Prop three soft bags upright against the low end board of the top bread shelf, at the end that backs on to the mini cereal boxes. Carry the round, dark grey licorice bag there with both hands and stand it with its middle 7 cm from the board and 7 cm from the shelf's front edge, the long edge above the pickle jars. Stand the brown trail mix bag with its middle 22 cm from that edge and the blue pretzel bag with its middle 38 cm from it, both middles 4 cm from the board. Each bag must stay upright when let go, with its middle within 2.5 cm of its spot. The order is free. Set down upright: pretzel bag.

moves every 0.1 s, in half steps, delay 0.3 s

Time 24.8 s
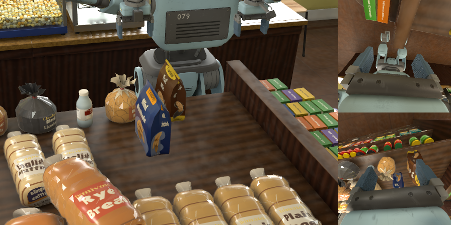C531 R481680671500600500595500530094e392650714 L583683692500600500405500470094e667646745

hold
R502500500500504500500
R505502497500512500500
R509502492500522500500
R510502490500530500500
R512504489500536500500
R514504489500536500500
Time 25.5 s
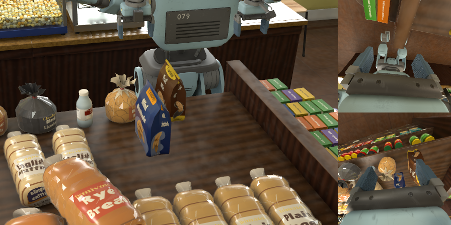C531 R482681670500600500597500524094e392649713 L583683692500600500405500470094e667646745

R514502489500536500500e513482495
R514502489500538500500e514480497
R512502489500538500500
R514504489500536500500
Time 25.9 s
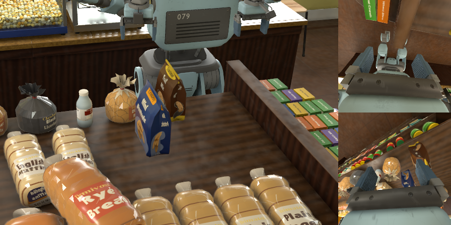C531 R484681668500600500600500497094e395648711 L583683692500600500405500470094e667646745

R514506487500536500500
R512504487500536500497
R512502489500536500500e513484495
R514502491500536500500e514482497
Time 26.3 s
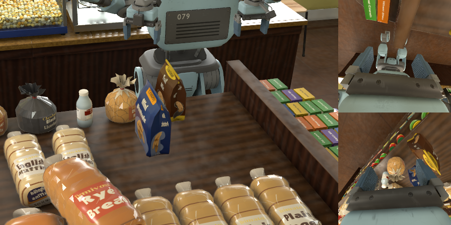C531 R488682665500600500595500468094e398644710 L583683692500600500405500470094e667646745

R514502489498536500500e513486495
R514504489498536500500e513488495
R512504489500536500500e513488495
R512504487500536500500e515488495 L500500500
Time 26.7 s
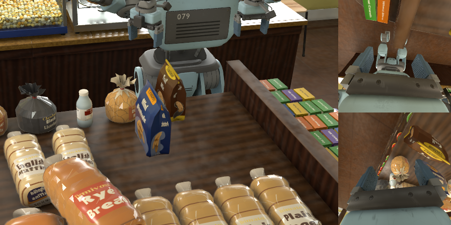C531 R490683663500600500582500443091e401641709 L583683692500600500405500470094e667646745

R514504487500538500500e515488495
R514502489500538498500e515488495
R514502491500536498500
R512504489500536500500
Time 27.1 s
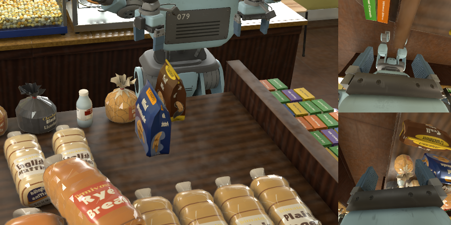C531 R493684660500600500563500422091e405638707 L583683692500600500405500470094e667646745

R512504487500536500500e514500489
R514504489500536500500e511510484
R514504489500536500500e511506485
R514504489500536500500
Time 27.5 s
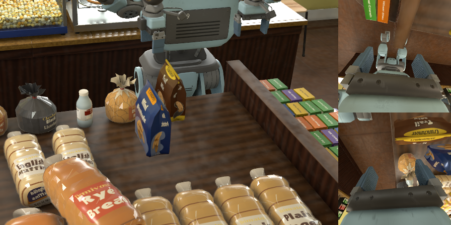C531 R496684658500600500538500407091e408636706 L583683692500600500405500470094e667646745

R512504489500536500500
R514502489500536500497
R514502489500536500500
R514502489500536500500
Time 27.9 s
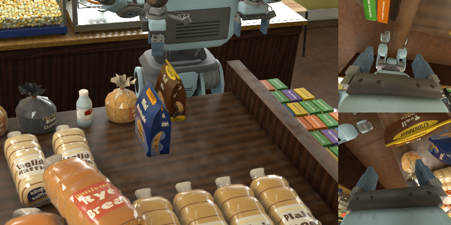C531 R499685655500600500510500401091e411636703 L583683692500600500405500470094e667646745

R512504489500538500500
R512504489498536500500e513502491
R512504489498536500500e512508487
R514504487500536500500
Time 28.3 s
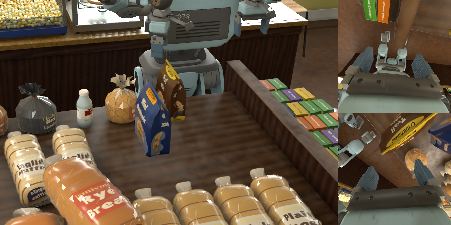C531 R502686653500600500482500402088e415635701 L583683692500600500405500470094e667646745

R514502487500536500500
R514502489500536500497
R514502489500538500500
R514504489500536500500
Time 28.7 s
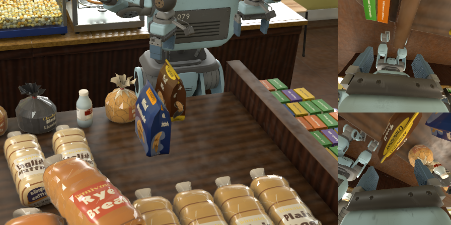C531 R505687650500600500455500411088e418635699 L583682692500600500405500470094e667646745

R512504489500536500500
R512504489500536500500e510504490
R514504489500536500500e510510488
R514504489500536500500
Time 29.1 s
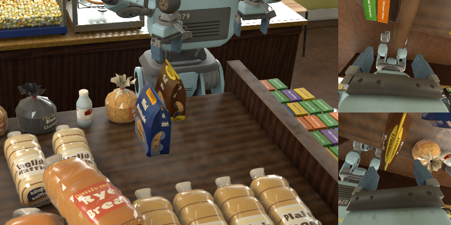C531 R508687648500600500431500427085e422633698 L583683692500600500405500470094e667646745

R514502489500536500500
R512502489500536500500
R511504492498530500500
R509502492498524500500
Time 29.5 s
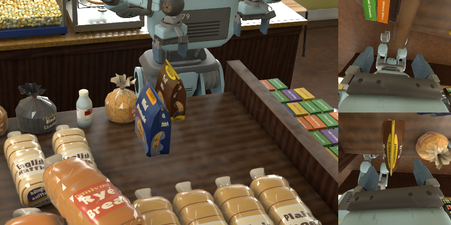C531 R511688645500600500413500450085e425634696 L583683692500600500405500470094e667646745

R505500495500514498500
hold
R498502500500500500500
hold
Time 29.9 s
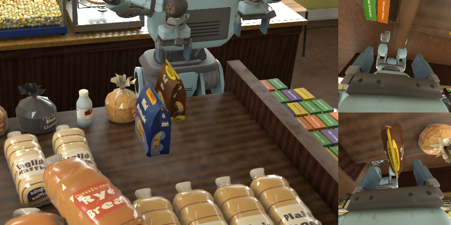C531 R514688643500600500405500470085e429632695 L583683692500600500405500470094e667646745

R500500500
R500508500
R500524500
R500544498
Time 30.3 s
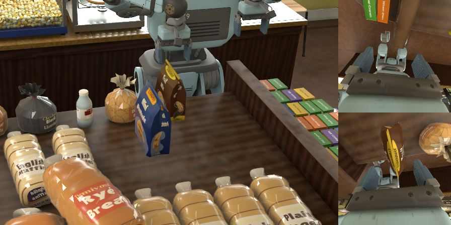C531 R514689643500600500405500470085e428632695 L583683692500600500405500470094e667646745

R500562498e494536481
R498566498e491544477
R498562498500500500497
R500548498500500500496
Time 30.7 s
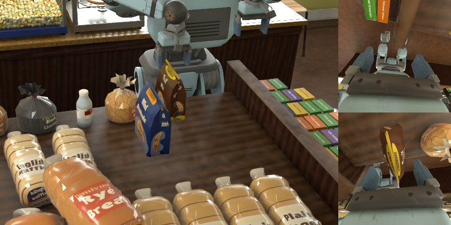C531 R514696643500600500405500470085e428634694 L583682692500600500405500470094e667646745

R500534500
R500520500500500500497
hold
R500502500500500500497
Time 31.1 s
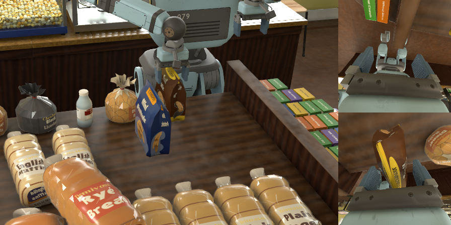C531 R513708642500600500405500470081e427642690 L583683692500600500405500470094e667646745

hold
R500500500500500500497
hold
R500500500500500500497
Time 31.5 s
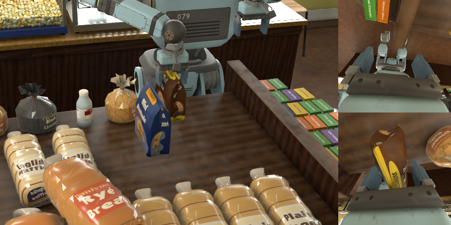C531 R513710643500600500405500470075e427643689 L583683692500600500405500470094e667646745

hold
R500500500500500500497
hold
R500500500500500500497
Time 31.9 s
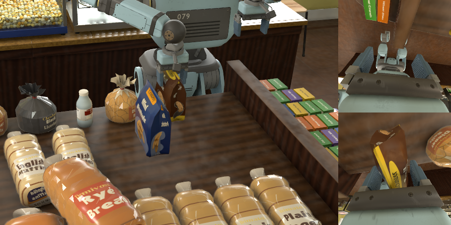C531 R513710643500600500405500470069e427643689 L583683692500600500405500470094e667646745

hold
R500500500500500500497
hold
R500500500500500500497
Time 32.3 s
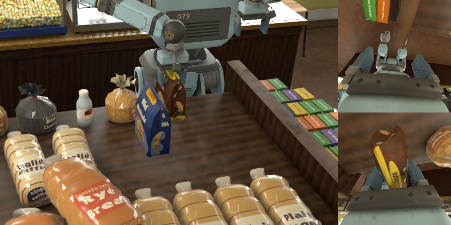C531 R513710643500600500405500470063e427643689 L583683692500600500405500470094e667646745

hold
R500500500500500500497
hold
R500500500500500500497
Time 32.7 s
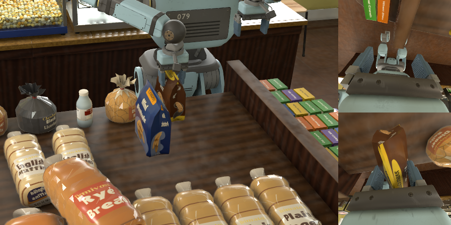C531 R513710643500600500405500470057e427643689 L583683692500600500405500470094e667646745

hold
R500500500500500500497
hold
R500500500500500500497
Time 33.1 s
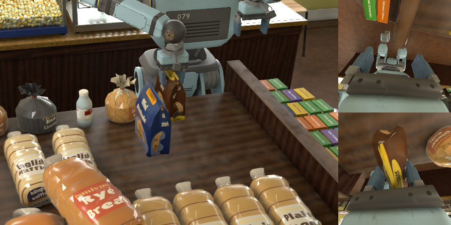C531 R513710643500600500405500470052e427643689 L583683692500600500405500470094e667646745

hold
R500500500500500500497
hold
R500498500500500500497
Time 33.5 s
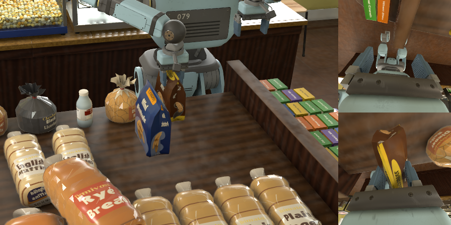C531 R513710643500600500405500470047e427643689 L583683692500600500405500470094e667646745

hold
R500500500500500500497
hold
R500500500500500500497
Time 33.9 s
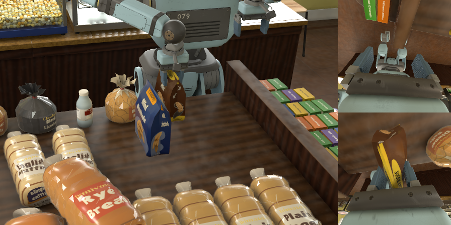C531 R513710643500600500405500470043e427643689 L583683692500600500405500470094e667646745

hold
R500498500500500500497
hold
R500500500500500500497
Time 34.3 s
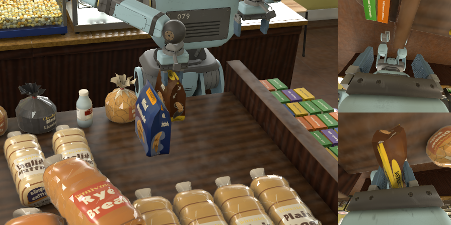C531 R513710643500600500405500470039e427643689 L583683692500600500405500470094e667646745

hold
R498500500500500500497
hold
hold
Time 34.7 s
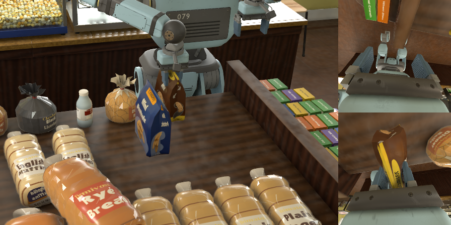C531 R513710642500600500404500470035e427643689 L583683692500600500405500470094e667646745

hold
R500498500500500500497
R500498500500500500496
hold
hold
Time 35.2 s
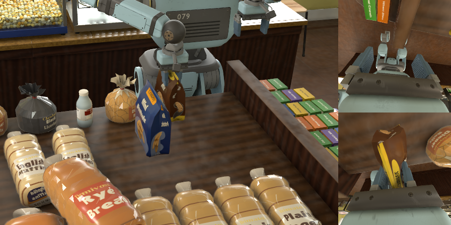C531 R513710643500600500405500470033e427643689 L583683692500600500405500470094e667646745

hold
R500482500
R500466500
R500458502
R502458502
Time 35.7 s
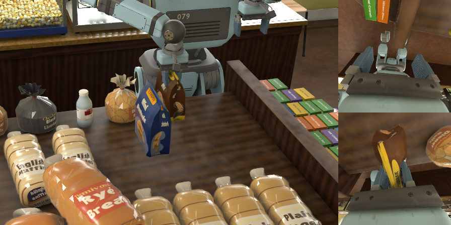C531 R513710643500600500405500470031e427643689 L583683692500600500405500470094e667646745

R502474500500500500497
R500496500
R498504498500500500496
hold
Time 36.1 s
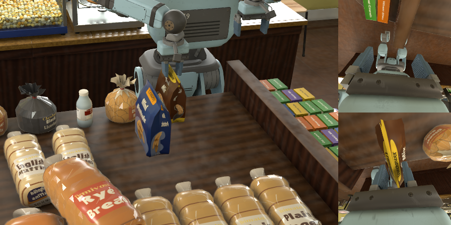C531 R513701643500600500405500470035e427640691 L583682692500600500405500470094e667646745

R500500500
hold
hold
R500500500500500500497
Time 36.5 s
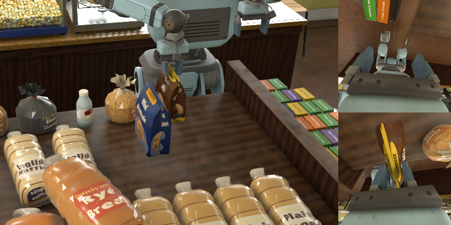C531 R513701642500600500405500470035e427640691 L583683692500600500405500470094e667646745

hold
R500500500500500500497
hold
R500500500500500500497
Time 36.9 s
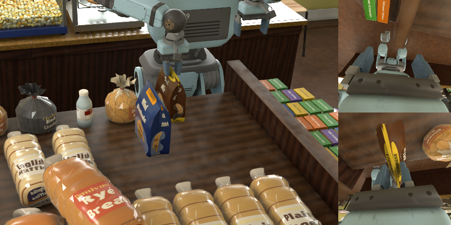C531 R513701643500600500405500470028e427640691 L583683692500600500405500470094e667646745

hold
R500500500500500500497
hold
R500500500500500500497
